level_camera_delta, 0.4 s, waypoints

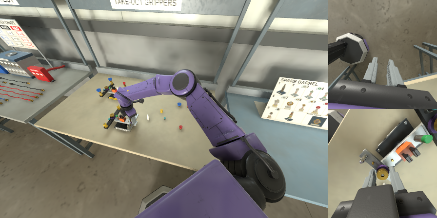R -207 582 424, 0 100 0, -65 0 76, 37. L -522 448 -32, 0 100 0, -72 0 70, 26. Base. Head -30 48. Camera 669, 0 75 66, 100 0 0

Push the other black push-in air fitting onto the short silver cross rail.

R505481502 L500500500 B500500500
